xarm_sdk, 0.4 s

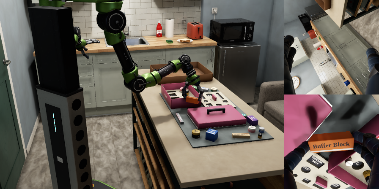R 506 -485 108, 1 0 -100, -6 100 0, 76, tips 0 -47 145, 12 45 147, -12 45 147. L 499 350 315, 89 -10 -45, -36 45 -82, 126, tips 0 75 145, 12 -74 147, -12 -74 147. Base. Camera -1055 -1222 827, 75 54 -38, 58 -82 -2
right.set_servo_cartesian([505.9, -484.8, 108.3, -180.0, 0.3, -176.8])
right.set_gripper_position(510)
right.move_thumb(0.0, -47.5, 145.4)
right.move_index(11.5, 45.4, 146.8)
right.move_middle(-11.5, 45.2, 146.5)
left.set_servo_cartesian([498.8, 350.1, 314.6, -118.9, 21.3, -107.7])
left.set_gripper_position(850)
left.move_thumb(0.0, 75.2, 145.4)
left.move_index(11.5, -74.1, 146.5)
left.move_middle(-11.5, -74.1, 146.5)
base.move(0.0, 0.0, 0.0)

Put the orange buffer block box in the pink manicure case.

right.set_servo_cartesian([487.7, -467.1, 108.8, -180.1, 0.9, -214.0])
right.set_gripper_position(411)
right.move_thumb(0.0, -42.7, 145.6)
right.move_index(11.5, 40.7, 146.7)
right.move_middle(-11.5, 39.5, 146.5)
left.set_servo_cartesian([498.7, 349.9, 314.7, -119.0, 21.3, -107.7])
